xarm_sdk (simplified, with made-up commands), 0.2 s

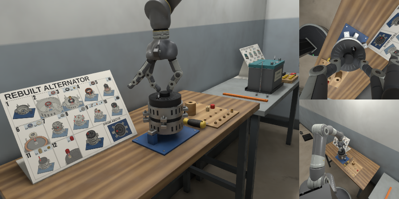R 547 -325 207, 0 0 -100, 77 -64 0, 22, tips 0 -24 176, 30 121 160, 0 21 178, -30 121 160. Base. Camera 900 428 433, -34 -88 -31, -92 38 -7
arm.set_servo_cartesian([547.2, -325.1, 206.6, 180.0, 0.0, 50.5])
arm.set_gripper_position(122)
arm.move_thumb(0.0, -23.7, 175.9)
arm.move_index(30.3, 121.4, 159.9)
arm.move_middle(0.0, 21.4, 177.8)
arm.move_ring(-30.3, 121.3, 160.0)
base.move(0.0, 0.0, 0.0)

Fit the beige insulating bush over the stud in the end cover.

arm.set_servo_cartesian([547.3, -325.2, 210.5, 180.0, 0.0, 50.5])
arm.set_gripper_position(126)
arm.move_thumb(0.0, -23.8, 176.1)
arm.move_index(30.3, 124.4, 156.9)
arm.move_middle(0.0, 21.9, 177.9)
arm.move_ring(-30.3, 124.3, 157.0)
base.move(0.1, 0.0, 0.0)
